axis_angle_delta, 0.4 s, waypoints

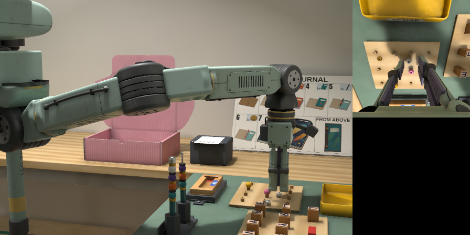R 808 181 51, 0 0 -100, 0 -100 0, 34. Camera 898 -979 369, -28 95 -14, 96 29 0

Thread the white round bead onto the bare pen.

position: 0.1 -0.1 -2.3; rotation: 0.21 0.05 0.98 1.3
